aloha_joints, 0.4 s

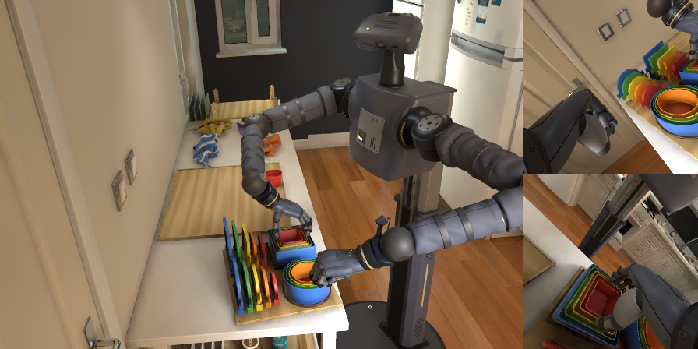R joints 77 14 -96 82 117 -85 -106, 404 11 97, -1 6 -100, -98 19 2, 76, tips 15 1 125, 21 92 126, 4 92 125, -13 92 122, -27 91 108. L joints 61 91 -81 114 115 -18 -32, 480 344 172, 23 -25 -94, -81 48 -33, 0, tips 21 -44 80, 17 -47 124, 6 -43 75, -10 -40 66, -22 -38 60. Torso joints 786. Base. Camera 894 1074 894, -32 -84 -45, -92 38 -5
[1.064, 1.594, -1.421, 1.990, 2.000, -0.312, -0.552, 0.00, 0.021, -0.044, 0.080, 0.017, -0.047, 0.124, 0.006, -0.043, 0.075, -0.010, -0.040, 0.066, -0.022, -0.038, 0.060, 1.344, 0.238, -1.674, 1.424, 2.037, -1.482, -1.846, 0.79, 0.015, 0.001, 0.125, 0.021, 0.092, 0.126, 0.004, 0.092, 0.125, -0.013, 0.092, 0.122, -0.027, 0.091, 0.108, 0.786, 0.000, 0.000, 0.000]

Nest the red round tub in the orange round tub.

[1.064, 1.594, -1.419, 1.997, 1.974, -0.311, -0.525, 0.00, 0.021, -0.044, 0.080, 0.017, -0.048, 0.125, 0.006, -0.043, 0.075, -0.010, -0.040, 0.066, -0.022, -0.038, 0.060, 1.409, 0.335, -1.668, 1.550, 2.088, -1.501, -1.736, 0.86, 0.015, -0.002, 0.125, 0.021, 0.096, 0.126, 0.004, 0.096, 0.125, -0.013, 0.096, 0.122, -0.028, 0.097, 0.106, 0.786, 0.000, 0.000, 0.000]
